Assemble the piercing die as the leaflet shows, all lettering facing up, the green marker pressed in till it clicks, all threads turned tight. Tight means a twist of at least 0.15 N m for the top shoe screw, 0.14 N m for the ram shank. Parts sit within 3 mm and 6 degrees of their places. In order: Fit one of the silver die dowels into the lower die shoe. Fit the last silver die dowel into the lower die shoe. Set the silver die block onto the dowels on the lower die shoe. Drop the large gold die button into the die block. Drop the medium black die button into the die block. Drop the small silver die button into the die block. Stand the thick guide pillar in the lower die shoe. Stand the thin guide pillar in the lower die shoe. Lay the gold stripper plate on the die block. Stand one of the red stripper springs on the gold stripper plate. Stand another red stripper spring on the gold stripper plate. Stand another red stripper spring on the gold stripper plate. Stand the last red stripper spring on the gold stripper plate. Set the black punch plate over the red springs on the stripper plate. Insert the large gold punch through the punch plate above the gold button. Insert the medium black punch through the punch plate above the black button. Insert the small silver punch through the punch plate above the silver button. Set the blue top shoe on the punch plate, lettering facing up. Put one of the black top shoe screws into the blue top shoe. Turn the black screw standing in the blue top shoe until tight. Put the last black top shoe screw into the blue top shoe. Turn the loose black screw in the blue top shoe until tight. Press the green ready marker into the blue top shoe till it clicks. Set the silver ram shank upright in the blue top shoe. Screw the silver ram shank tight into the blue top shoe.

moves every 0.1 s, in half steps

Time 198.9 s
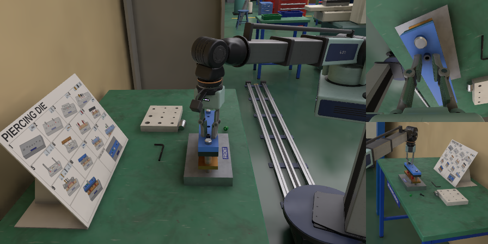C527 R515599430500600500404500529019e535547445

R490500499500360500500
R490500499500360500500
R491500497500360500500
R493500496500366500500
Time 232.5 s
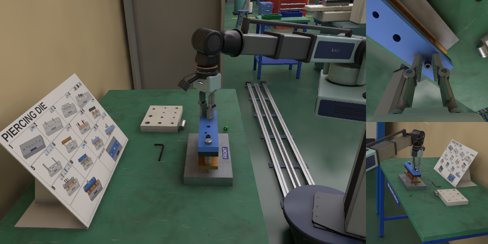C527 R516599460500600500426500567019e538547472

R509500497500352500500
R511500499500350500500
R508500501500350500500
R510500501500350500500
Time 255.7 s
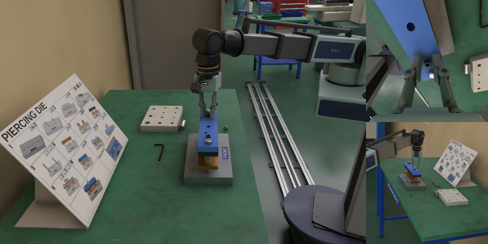C527 R517599460500600500404500529019e538547472

R509500499500350500500
R509500503500350500500
R509500505500350500500
R508500507500358500500
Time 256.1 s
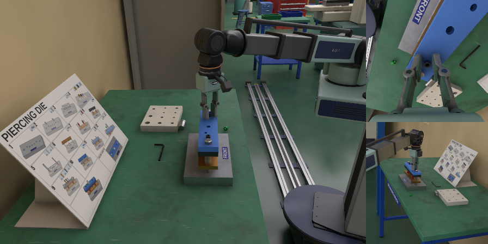C527 R518599460500600500412500453019e540547472

R505500504500400500500
R503500503500448500500
hold
R500500500
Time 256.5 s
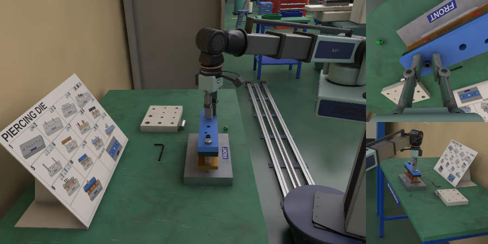C527 R519599461500600500450500414019e541547473

hold
R498500499500508500481
R497500497500550500500
R494500494500598500500
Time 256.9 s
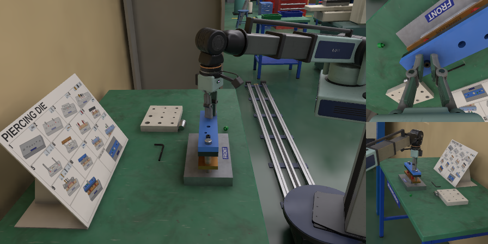C527 R519599461500600500437500422012e540547473

R492500493500634500500
R491500495500646500500
R491500497500648500500
R490500499500648500500
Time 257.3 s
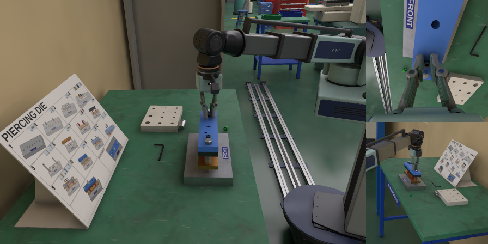C527 R517599460500600500400500497012e539547472

R491500501500650500500
R491500503500650500500
R492500506500650500500
R494500506500632500510
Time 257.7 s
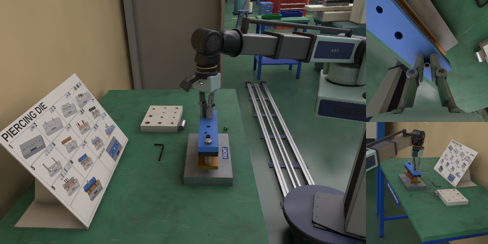C527 R516599461500600500435500576012e537547472

R499500502500550500507
R503500497500456500500
R506500494502384501500
R508498494502358501500
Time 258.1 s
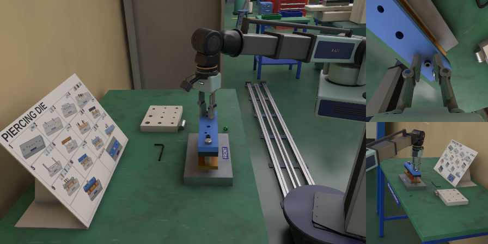C527 R516599460500600500419500559022e538547472

R509498497500352500500
R509500499500350500500
R510500501500350500500
R510500501500350500500
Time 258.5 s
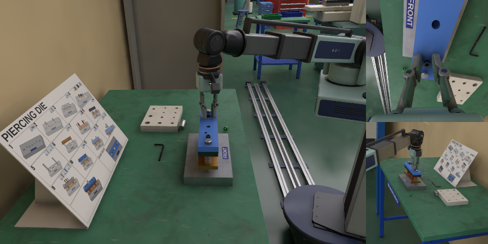C527 R518599460500600500403500474019e539547472

R509500503500350500500
R507500504500366500481
R501500503500450500500
R496500499500546500500
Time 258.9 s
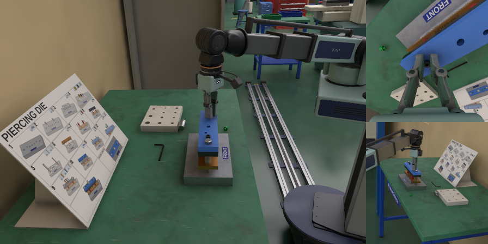C527 R519599460500600500435500424011e540547472

R493500496500616500500
R491500495500642500500
R491500497500648500500
R489500501500650500500
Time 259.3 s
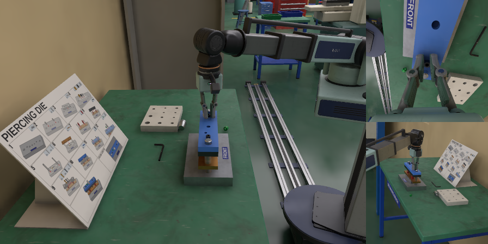C527 R517599460500600500400500496011e539547472

R491500503500650500500
R490500505500650500500
R494500506500650500500
R500500500500496500510
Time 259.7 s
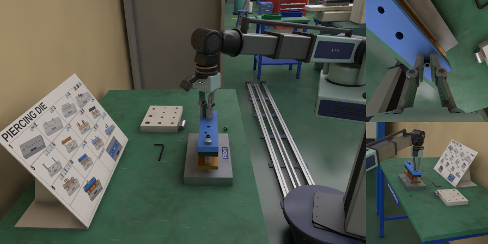C527 R516599460500600500432500574012e537547472

R504500499500444500507
hold
R503500499500462500500
hold
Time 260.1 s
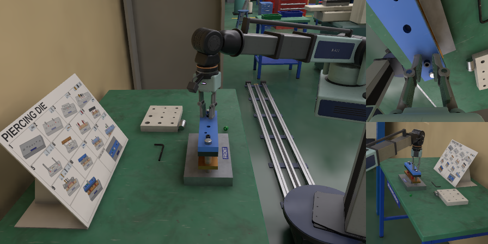C527 R516599460500600500412501547019e538547472

hold
R503500499500470500500
R505500497500428500500
R509500499502392501500
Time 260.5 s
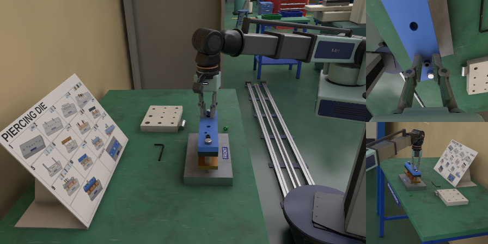C527 R517599460500600500403501525019e538547472

R509500499499378502500
R506500500500404500500
R504500499500444500500
hold
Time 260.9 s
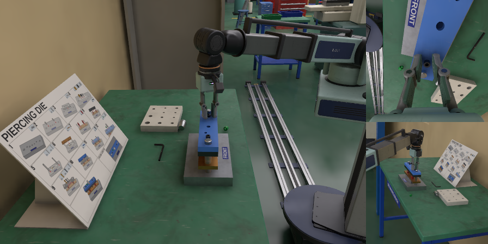C527 R518599460500600500404500474019e539547472

hold
hold
R498500499500508500481
R497500501500518500500
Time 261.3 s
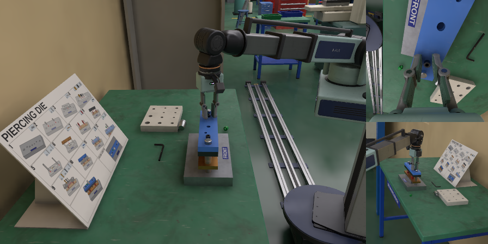C527 R518599460500600500403500475019e539547472

R497500501500536500500
R496500501500552500500
R496500501500562500500
R496500501500564500500
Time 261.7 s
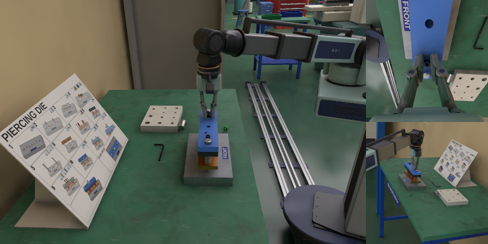C527 R517599460500600500400500505012e539547472

R496500501500552500500
R498500499500538500500
R498500499500528500500
R498500499500524500500
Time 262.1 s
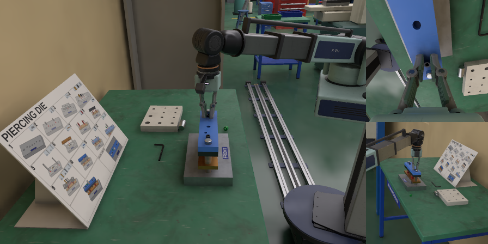C527 R517599460500600500404500528012e538547472

R497500501500522500500
R497500501500524500500
R497500501500536500500
R497500501499550502500
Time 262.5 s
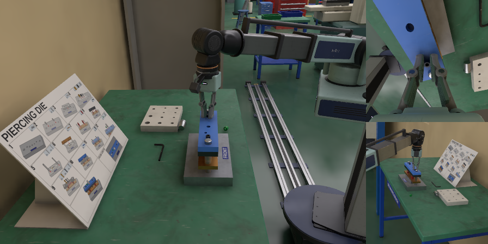C527 R516599460500600500411500545011e538547472

R497500503499560502500
R497500503500564500500
R497500503500568500500
R500500500500486500500
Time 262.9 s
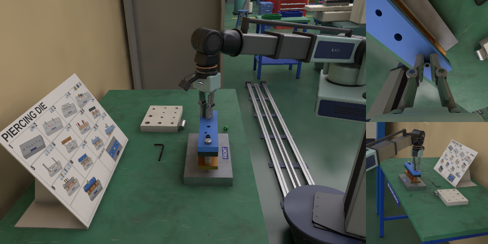C527 R516599460500600500432500574012e537547472

hold
R504500499
hold
hold
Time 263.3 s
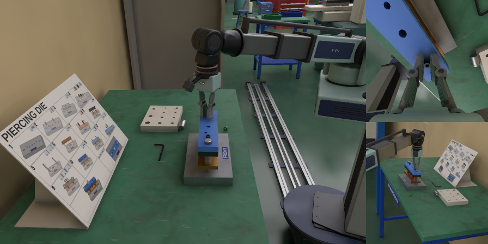C527 R516599460499600499419500559011e538547472

R501500503500498500510
R501500503500500500509
hold
hold
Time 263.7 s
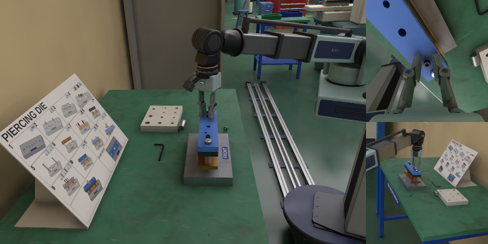C527 R516599460499600499420500559020e538547472

R500492500
R500470500
R505450510500498500503
R523450539
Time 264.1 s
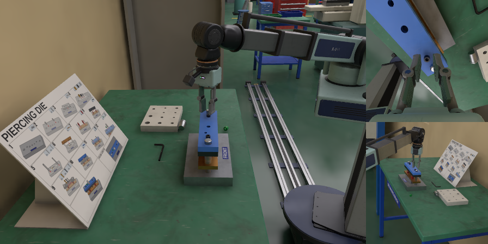C527 R516594461499600499419500559023e538543472

R542468571500496500504
R558500597501496498500
R564524606501494498503
R564540610503494499500
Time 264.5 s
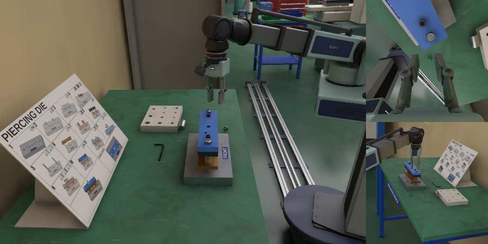C527 R526594477500600499418500557029e546542485

R564548610502494501503
R562556605502494501500
R554572592
R537594565
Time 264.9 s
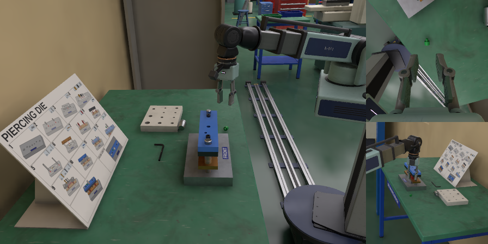C527 R536604495500600500416500554032e558550502

R521608539
R509600516
R503576505
R500542500500498500500
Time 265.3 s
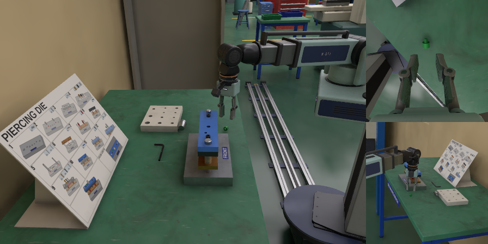C527 R538621498500600500416500554032e562565506

hold
hold
hold
R501514498500500500497
R501528496
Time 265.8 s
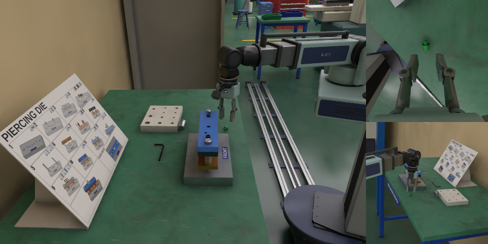C527 R538622498500600500415500553032e561567506

R501540496
R501542498
R501538498
R500532500
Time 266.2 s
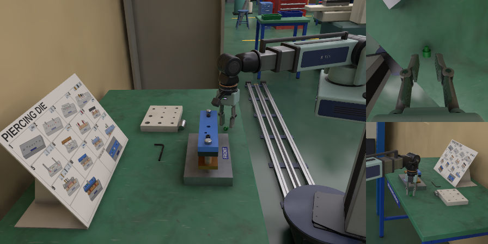C527 R538629497500600500415500553029e562573506

R500520500
hold
hold
hold
R500500500500500500480
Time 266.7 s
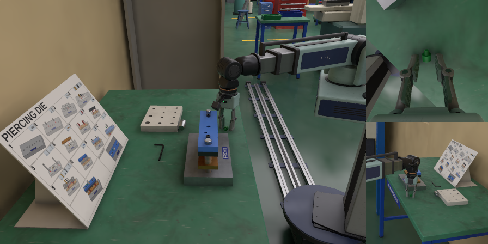C527 R538632497500600500415500553029e562575506

hold
hold
hold
hold
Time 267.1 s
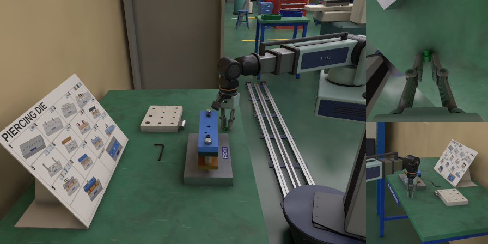C527 R538632497500600500415500553014e562575506

hold
R500496500
R500474500
R500446500
R500410500
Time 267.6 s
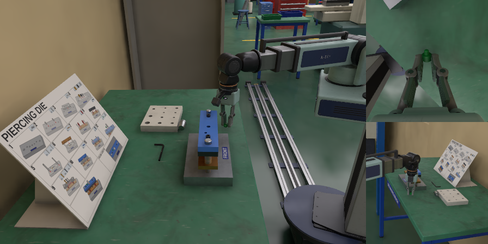C527 R538626497500600500415500553014e562572506

R501386498
R497372495500506500500
R495372490503516499500
R489394477503540497500
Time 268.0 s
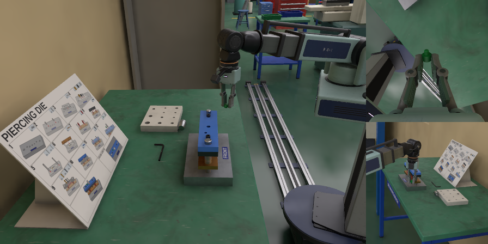C527 R538604496500600501418500558014e561554505

R483422463504566495500
R478452453504582493500
R475472447504588493500
R475482447504590493500
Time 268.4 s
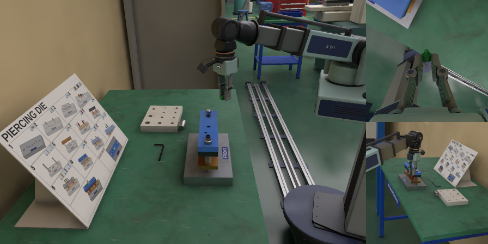C527 R534596488504600502454500589014e555545497

R477488448503590492500
R477490448501590490500
R476490446500588487500
R475490443497586482500
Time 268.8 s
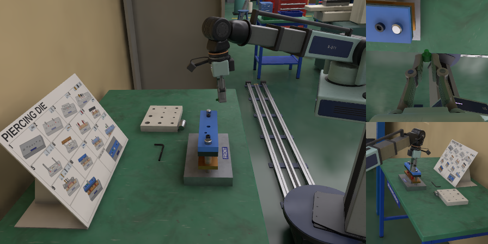C527 R530594479511599499506500600014e547543490

R472488438496586475500
R472488434490582467500
R471486429482576458500
R470486427472568451500
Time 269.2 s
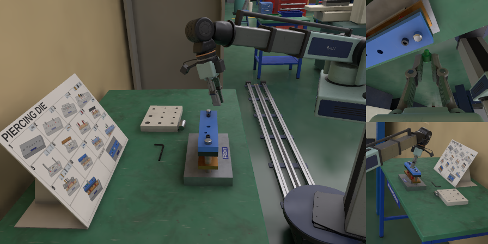C527 R525592467527595484551500586014e534543486

R470484427461558447500
R468482426452546442500
R470482427444534441500
R471482429438524439500
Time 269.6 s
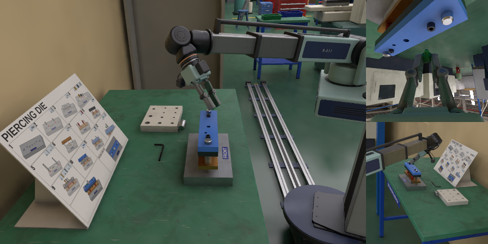C527 R520589454548572450572500569014e518550490

R472482432434518440500
R472482434431514441500
R471488435432514444500
R471508442435512449500
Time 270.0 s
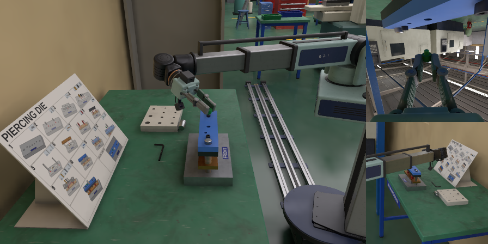C527 R515586443560527425578500563014e505568493

R475530449443512456500
R484550467461508470500
R493556483480504485500
R499540496
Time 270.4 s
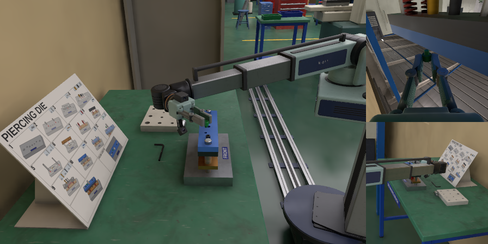C527 R512594437559499420580500559014e502591491

R500522500
hold
hold
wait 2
R500504500
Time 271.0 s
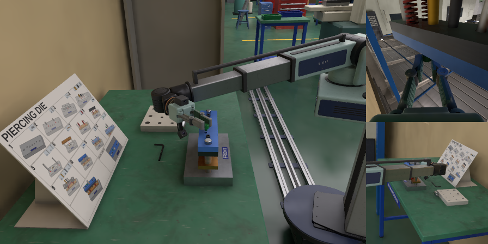C527 R512596437559500420580500559014e502594491

R500508500
R500510500
R500510500
R500510500
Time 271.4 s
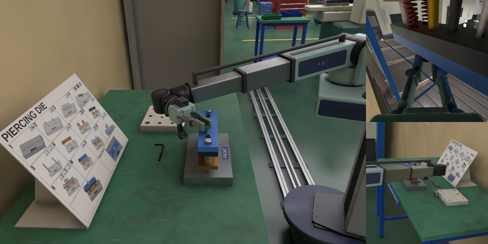C527 R512598437559500420580500559014e502595491

R500510500
R500510500
R500514500
R500500500500500500500
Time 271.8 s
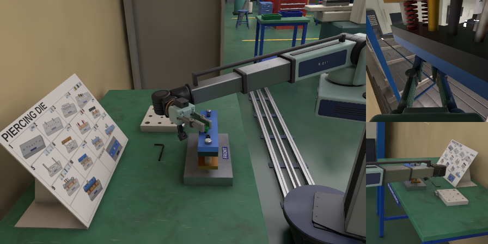C527 R512598437559498419581500559014e502596491

R500500500502500501500
hold
hold
hold
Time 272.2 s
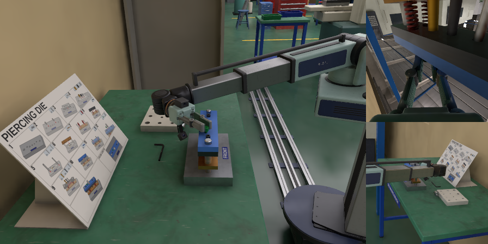C527 R512598437559499419581500559014e502596491

hold
R501494498502500501500
R503490499
R503490499
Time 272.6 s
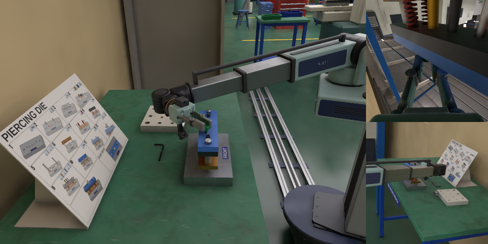C527 R512597437559500419581500559014e502595491

hold
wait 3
R497502501
R496504501
R497506501
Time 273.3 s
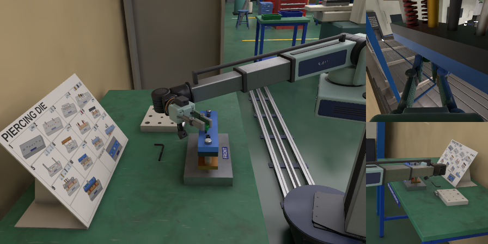C527 R512597437559500419581500559014e502594491

R497508501
R500508500
R500510500
R500510500
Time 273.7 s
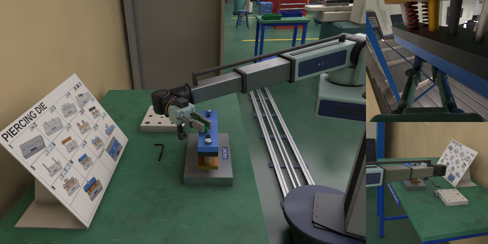C527 R512598437559500419581500559014e502595491

R500510500
R500510500500500500500
hold
hold
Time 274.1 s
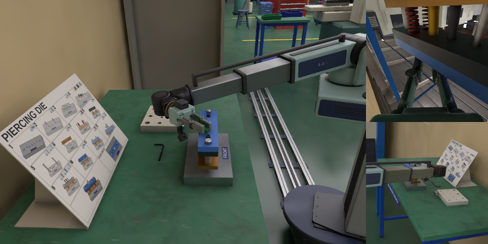C527 R512599437559500419581500559014e502597491

R500504500
R500506500
R500508500
R500510500
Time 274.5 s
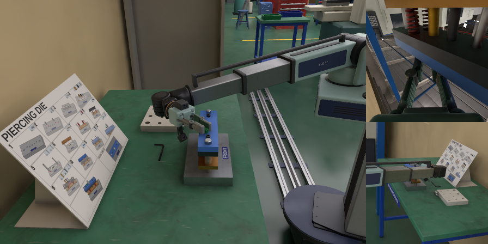C527 R512600437559499419581500559014e502597491

R500514500
R501516498
hold
hold
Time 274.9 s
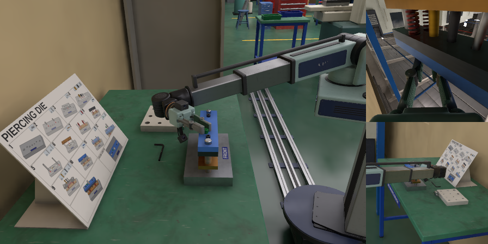C527 R512600437559498419581501559014e502598491

hold
R501510498
R501506498
R501500498
R501498498
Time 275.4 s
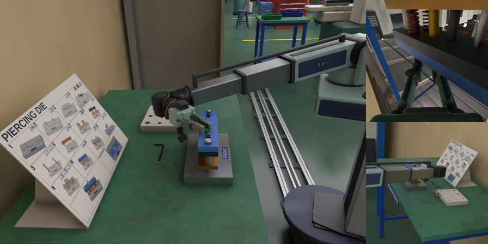C527 R512600437559499419581500559014e502597491

R501496498
hold
hold
R500500500
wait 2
